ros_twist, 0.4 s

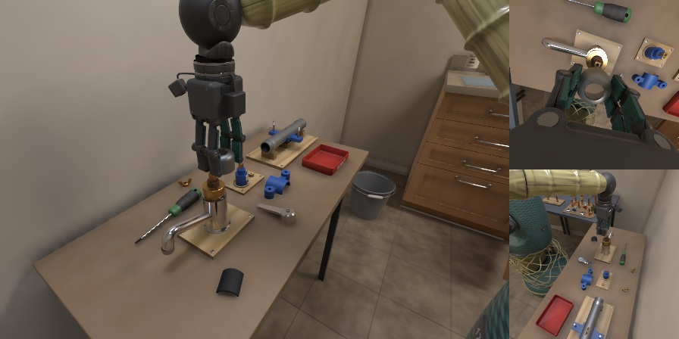R 640 -3 977, 1 -1 -100, 1 -100 1, 50. Camera 351 297 1199, 49 -70 -52, -82 -58 0

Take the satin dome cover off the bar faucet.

twist: {linear: {x: -0.183, y: -0.009, z: -0.149}, angular: {x: 0.00, y: 0.00, z: 0.00}}
gripper: {position: 0.040}
